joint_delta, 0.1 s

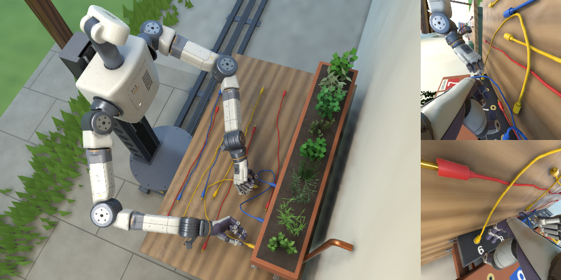R joints 36 55 -41 83 78 -29 -138, 702 -376 71, 98 -12 -14, -1 75 -66, 26, tips 15 26 124, 24 67 125, 7 68 125, -10 40 66, -22 39 59. L joints 71 5 -89 69 47 -28 -32, 670 -158 62, 74 -7 -67, 9 100 0, 16, tips 17 -25 107, 17 -69 108, 6 -43 74, -10 -41 66, -22 -39 60. Torso joints 661. Base. Camera 799 -553 1422, -26 35 -90, 91 40 -10

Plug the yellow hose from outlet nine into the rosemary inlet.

R500500500500500500500501t500501500i500501500m500501500r500500500l500500500 L489504508506473493518500t499500501i500500500m500500500r500500500l501500499 B500500500
